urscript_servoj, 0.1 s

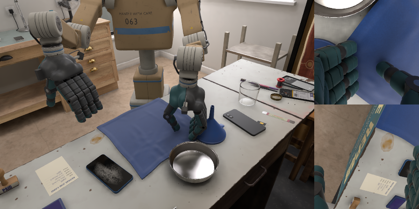R joints 68 11 52 16 -111 -57, 712 -165 147, 9 1 -100, 34 94 4, 156, tips 0 -96 181, 43 93 184, 14 93 184, -14 93 184, -43 93 184. L joints 55 15 54 -161 107 -87, 673 236 30, -1 -4 -100, -8 -100 4, 33, tips 0 32 180, 43 -28 183, 14 -28 183, -14 -28 183, -43 -28 183. Torso joints 525. Camera 1304 229 550, -82 -12 -55, -10 99 -6
servoj([1.1909, 0.1927, 0.9079, 0.2767, -1.9388, -0.9920]) # right
rq_move(0) # right
set_thumb([0.000, -0.096, 0.181]) # right
set_index([0.043, 0.093, 0.184]) # right
set_middle([0.014, 0.093, 0.184]) # right
set_ring([-0.014, 0.093, 0.184]) # right
set_little([-0.043, 0.093, 0.184]) # right
servoj([0.9678, 0.2634, 0.9467, -2.8043, 1.8695, -1.5109]) # left
rq_move(201) # left
set_thumb([0.000, 0.032, 0.180]) # left
set_index([0.043, -0.028, 0.183]) # left
set_middle([0.014, -0.028, 0.183]) # left
set_ring([-0.014, -0.028, 0.183]) # left
set_little([-0.043, -0.028, 0.183]) # left
set_torso([0.525])

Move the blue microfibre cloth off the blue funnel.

servoj([1.1919, 0.1929, 0.9058, 0.2769, -1.9381, -0.9923]) # right
servoj([0.9675, 0.2620, 0.9262, -2.7961, 1.8556, -1.5148]) # left
rq_move(216) # left
set_thumb([0.000, 0.027, 0.180]) # left
set_index([0.043, -0.022, 0.183]) # left
set_middle([0.014, -0.022, 0.183]) # left
set_ring([-0.014, -0.022, 0.183]) # left
set_little([-0.043, -0.022, 0.183]) # left
